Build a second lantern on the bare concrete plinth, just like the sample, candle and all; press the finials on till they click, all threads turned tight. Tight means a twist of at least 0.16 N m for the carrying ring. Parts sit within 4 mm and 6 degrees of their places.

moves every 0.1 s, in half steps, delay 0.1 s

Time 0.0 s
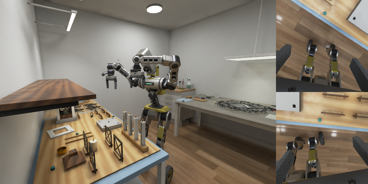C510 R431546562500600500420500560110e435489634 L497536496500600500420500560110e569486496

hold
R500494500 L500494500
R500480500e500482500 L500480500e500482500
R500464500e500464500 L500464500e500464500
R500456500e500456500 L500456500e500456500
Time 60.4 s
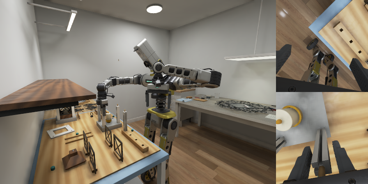C510 R429587484500600500556500417042e433528556 L527553419500600500407500537110e597514417

hold
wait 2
R500486500
R500468500
R500442497
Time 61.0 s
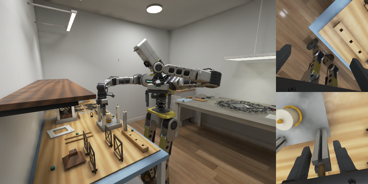C510 R429585484500600500556500417042e433527556 L527553419500600500407500537110e597514417

R501422498
R512420494
R530432490501500498503
R565454477
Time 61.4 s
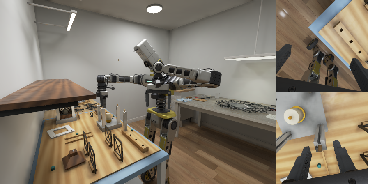C510 R431569483500600500556500417042e434520556 L527553419500600500407500537110e597514417

R598478467
R612492462
R609498462500500500503
R606500463
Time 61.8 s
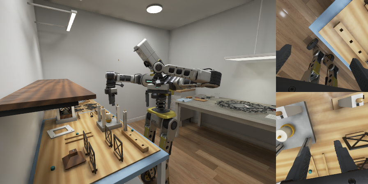C510 R452565476500600501556500417048e437517548 L527553419500600500407500537110e597514417

R604502466
R583510473
R557518481
R527522491
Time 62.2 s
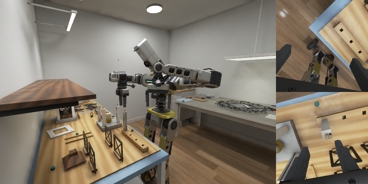C510 R472566470500600501556500417048e443516536 L527553419500600500407500537110e597514417

R508522496
R500514500
hold
hold
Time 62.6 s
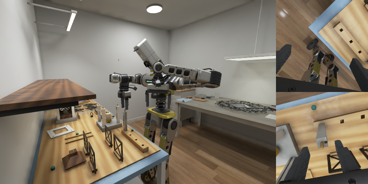C510 R474570469500600501556500417048e444518534 L527553419500600500407500537110e597514417

hold
R500514500499500502500
R500532500
R498546499
R500554500
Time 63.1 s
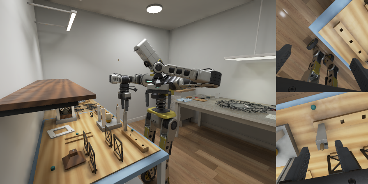C510 R474573469500600500556500417048e444520534 L527553419500600500407500537110e597514417

R500556500
R500554500
R500540500
R500526500
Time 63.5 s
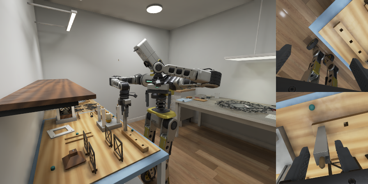C510 R474585469500600500556500417048e444526534 L527553419500600500407500537110e597514417

R500512500
hold
hold
R500500500500500500460
R500500500500500500460
R500500500500500500460
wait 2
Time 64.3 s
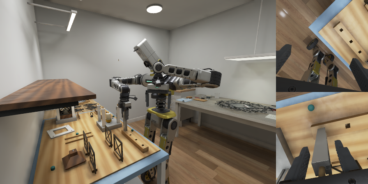C510 R474588469500600500556500417048e444528534 L527553419500600500407500537110e597514417

hold
R500500500500500500464
hold
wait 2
R500482500
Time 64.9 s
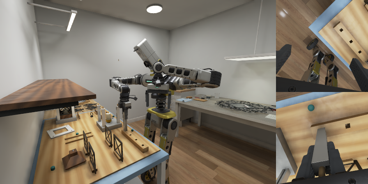C510 R474588469500600500556500417022e444528534 L527553419500600500407500537110e597514417

R500462500
R499442504
R500430513
R499444547
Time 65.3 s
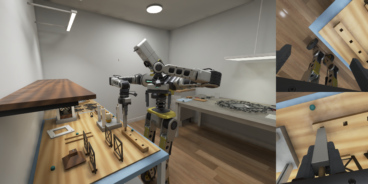C510 R474579469500600500556500417022e444524534 L527553419500600500407500537110e597514417

R500466583
R496482605
R490490613
R477496616
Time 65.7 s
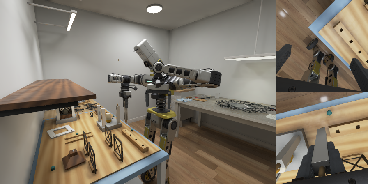C510 R474572488500600499557500418022e437519547 L527553419500600500407500537110e597514417

R463498615
R442498606
R424500593
R411502578e505504616
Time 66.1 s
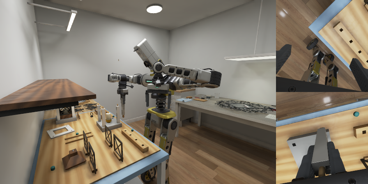C510 R464571511500600499556500417022e431520572 L527553419500600500407500537110e597514417

R404502563e512502597
R408500551e514504581
R420502540e513504555
R444512528
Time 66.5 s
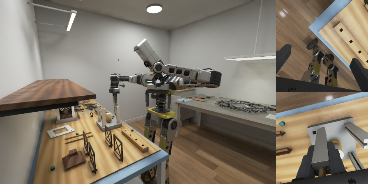C510 R444571525500600500556500417022e433521594 L527553419500600500407500537110e597514417

R468520516
R488524506
R497522500
R500514500
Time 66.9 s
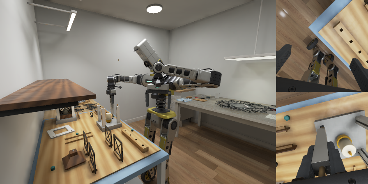C510 R438575528500600500557500418022e434523600 L527553419500600500407500537110e597514417

hold
hold
hold
R501506498
R500516497
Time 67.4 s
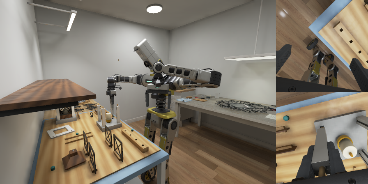C510 R438577528500600500556500417022e434523600 L527553419500600500407500537110e597514417

R498524499
R500528500
R502530501
R500530500
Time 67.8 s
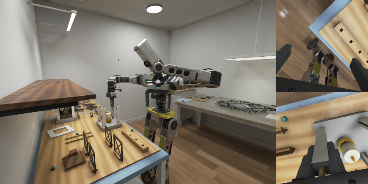C510 R438582527500600500556500417022e434525599 L527553419500600500407500537110e597514417

R498526499
R498518499
R500510500
hold
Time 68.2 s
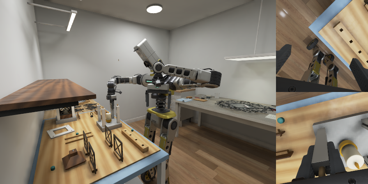C510 R438587527500600500557500417022e434527599 L527553419500600500407500537110e597514417

hold
R498502499500500500520
hold
hold
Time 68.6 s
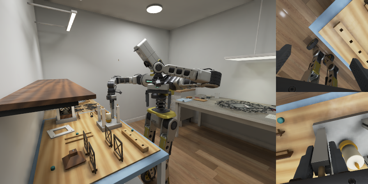C510 R438587527500600500557500417041e434528599 L527553419500600500407500537110e597514417

hold
hold
hold
R500484500
R500466500
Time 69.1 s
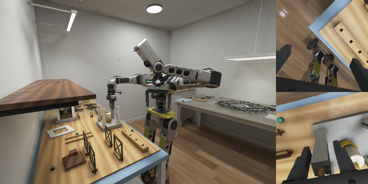C510 R438587527500600500557500418042e434528599 L527553419500600500407500537110e597514417

R502444501
R500426500
R500416500
R499420502500494500497e501464498
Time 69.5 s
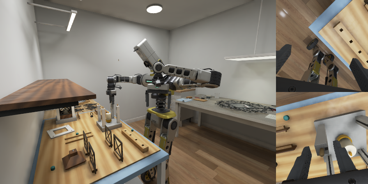C510 R438573527500600500556500417042e434524599 L527553419500600500407500537110e597514417

R494438515500476500500
R484460531500456500497
R473494549500442500500
R467522560501436498500
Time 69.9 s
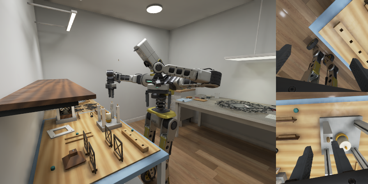C510 R435562532499600499574500433036e435518602 L527553419500600500407500537110e597514417

R471540558501436498500
R475552549500436500495
R475568546499434502500
R474582551500432500500
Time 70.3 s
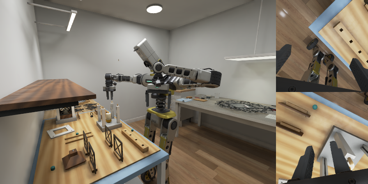C510 R429571544500600500597500476031e441523614 L527553419500600500407500537110e597514417

R472588554502432501500
R472588554500432500496
R473588552500432500500
R474584551499436502500
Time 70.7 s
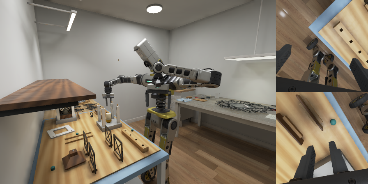C510 R423591556501600500596499527027e447527622 L527553419500600500407500537110e597514417

R481572538499452502500
R487560523500470500500
R493542512500484500500
R498526503
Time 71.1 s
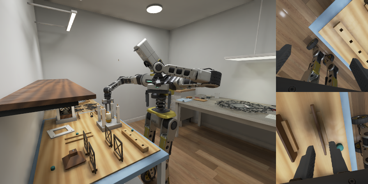C510 R419606563501600500583500555027e449530625 L527553419500600500407500537110e597514417

hold
R501502498
hold
hold
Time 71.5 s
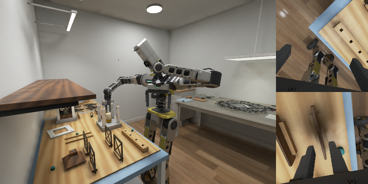C510 R419608563500600500583500556027e449531625 L527553419500600500407500537110e597514417

R500512500
R497524500
R498526499
R500522500
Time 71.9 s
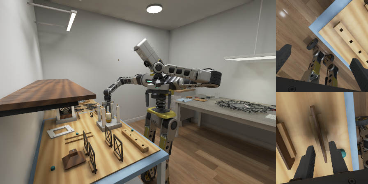C510 R419612563500600500583500556027e449531624 L527553419500600500407500537110e597514417

hold
hold
R500500500
R500500500500500500473
Re497494498
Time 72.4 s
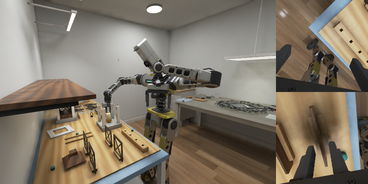C510 R419614563500600500583500556027e448532624 L527553419500600500407500537110e597514417

hold
hold
hold
hold
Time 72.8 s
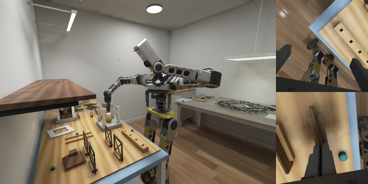C510 R419614563500600500583500556003e448531624 L527553419500600500407500537110e597514417

R500482500
R501462498
R503436492502500497500
R508416483505500494500
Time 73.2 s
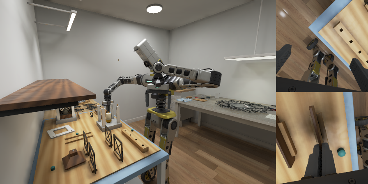C510 R419608563500600500583500556003e449530625 L527553419500600500407500537110e597514417

R515400471507500490500
R520392460511500486500
R524390455512500484500
R524390455511500483500e463472447 Le500500500
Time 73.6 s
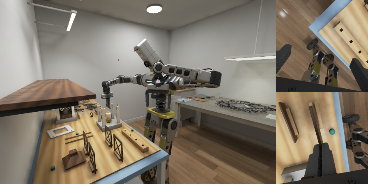C510 R422585556508599506582490556003e446527621 L527553419500600500407500537110e597514417

R524396455511500483500e464466438
R525402451512500484500
R532416439515500481500e464464415
R537434425515500476500e470446404
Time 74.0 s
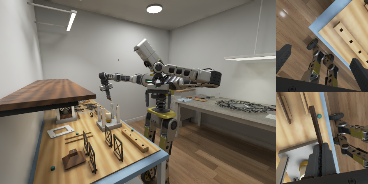C510 R428563546521597514580475554003e438521608 L527553419500600500407500537110e597514417

R545464408518500473500e476440386
R549490396520500470500e486442369
R550510395520500470500e497460365
R545516401518502473500e504492372
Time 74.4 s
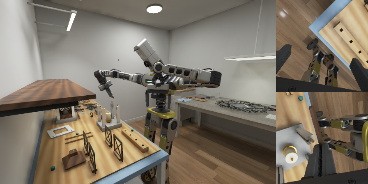C510 R438557525540587528572451549003e433509583 L527553419500600500407500537110e597514417

R538520421511502478500e506514396
R529522442508500483500e507524425
R516522469504500491500
R506522489
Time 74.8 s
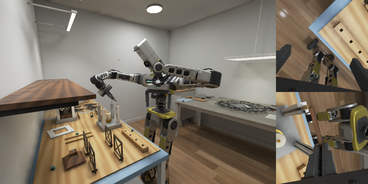C510 R445561509553577536563436543003e434510560 L527553419500600500407500537110e597514417

R498516499
hold
hold
hold
R500506500
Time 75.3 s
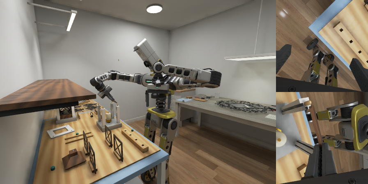C510 R445563509553577536563436543003e434512558 L527553419500600500407500537110e597514417

R499514502
R499522502
R500524500500502500500
R501520498
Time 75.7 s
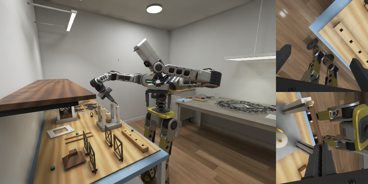C510 R445566509553577536563436543003e434513558 L527553419500600500407500537110e597514417

R500514500
R502508501496500505500
R502504501492500511500
R503500502486500522500
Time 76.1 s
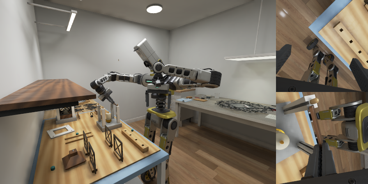C510 R446569509553578535565437543003e433515559 L527553419500600500407500537110e597514417

R506500505480500530500
R508500506475500536500
R508500506471500541500
R510502507471500541500e505466556
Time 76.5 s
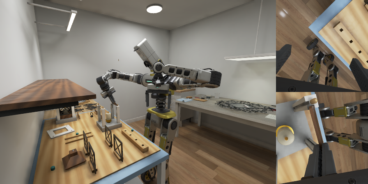C510 R447569510534591523576459551003e433509568 L527553419500600500407500537110e597514417

R510504507474500538500e508470549
R506506505479500531500
R503504502483500525500
R502502501490500513500
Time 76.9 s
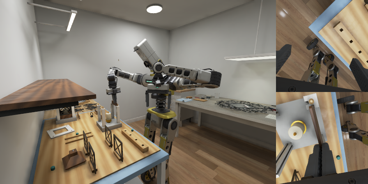C510 R449569511506600503583493556003e434503579 L527553419500600500407500537110e597514417

hold
R500500500
hold
R500502500 Le503494500
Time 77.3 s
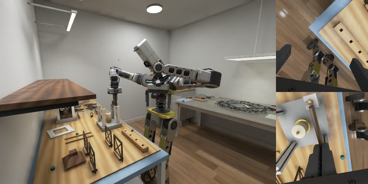C510 R449570511501600499583500556003e434502581 L527553419500600500407500537110e597514417

R500514500
R500530500
R500552500502500501500
R500568500
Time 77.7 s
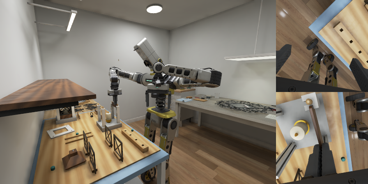C510 R449574511501600500583500556003e434503580 L527553419500600500407500537110e597513417

R500576500
R500578500
R500576500
R500572500e496530482
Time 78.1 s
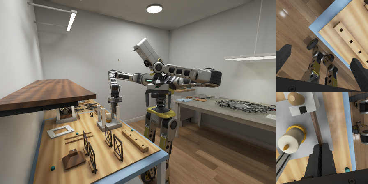C510 R449591511501600500583499556003e432510577 L527553419500600500407500537110e597513417

R500558500
R501544498
R500530500
R499520502
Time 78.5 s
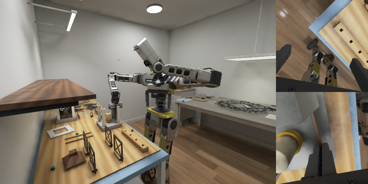C510 R449603511501600500583500556003e431516574 L527553419500600500407500537110e597513417

hold
R500502500
hold
hold
R501500498500500500511
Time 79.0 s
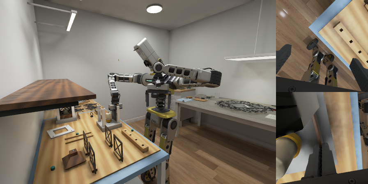C510 R449605511500600500583500556003e431518573 L527553419500600500407500537110e597513417

hold
R500500500
hold
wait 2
R500484500
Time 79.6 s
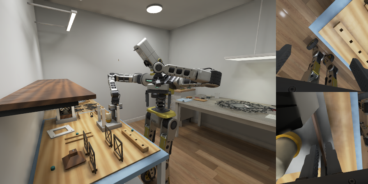C510 R449605511500600500583500556014e431518573 L527553419500600500407500537110e597513417

R500464500
R500440500
R500420500
R500412500
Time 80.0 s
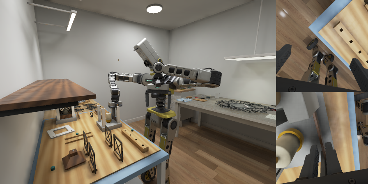C510 R449597511500600500583500556014e431514575 L527553419500600500407500537110e597513417

R497414500e508454519
R483424502
R464436505500500500504
R430454510
